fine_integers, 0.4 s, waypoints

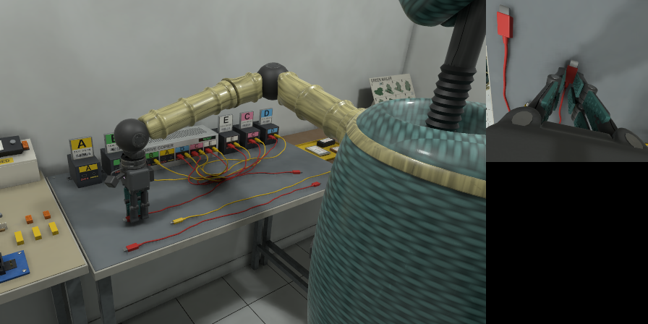R 717 -103 31, 0 0 -100, 87 -49 0, 16. Base. Camera 113 577 598, 36 -84 -41, -91 -42 6
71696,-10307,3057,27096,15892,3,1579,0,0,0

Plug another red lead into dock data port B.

73221,-11688,6440,28575,12995,-85,0,-8,0,-3
